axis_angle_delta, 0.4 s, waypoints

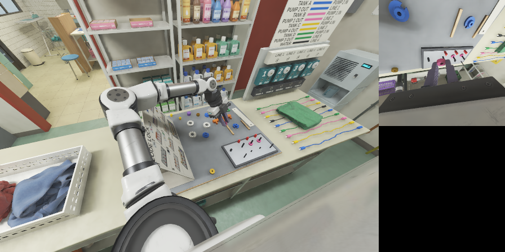R 615 -373 155, -37 -38 -85, 41 -88 22, 19. Base. Camera 244 -28 629, 64 -24 -73, -36 -93 0

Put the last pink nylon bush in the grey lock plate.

position: -10.3 -7.1 -6.0; rotation: 0.61 0.74 0.29 14.8; gripper: 0.9
base: 0.0 0.0 0.0
